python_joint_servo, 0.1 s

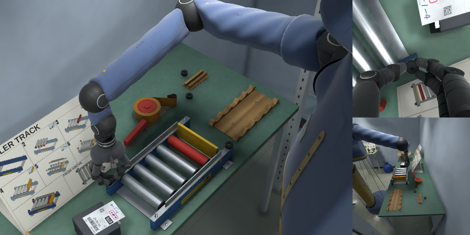R joints 72 39 -92 99 -79 -17 120, 716 -198 92, 0 -1 -100, 87 49 0, 18, tips 0 -22 176, 15 20 178, -15 19 178. Torso joints 885. Base. Camera 296 779 1460, 14 -68 -72, -98 -20 1
arm.servo_j([1.252, 0.675, -1.612, 1.729, -1.373, -0.293, 2.087])
arm.gripper.move(0.018)
arm.move_thumb(0.000, -0.022, 0.176)
arm.move_index(0.015, 0.020, 0.178)
arm.move_middle(-0.015, 0.019, 0.178)
torso.move(0.885)
base.move(0.000, 0.000, 0.000)

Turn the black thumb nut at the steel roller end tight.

arm.servo_j([1.234, 0.674, -1.584, 1.728, -1.393, -0.301, 2.514])
arm.gripper.move(0.003)
arm.move_thumb(0.000, -0.008, 0.171)
arm.move_index(0.015, 0.010, 0.174)
arm.move_middle(-0.015, 0.008, 0.174)
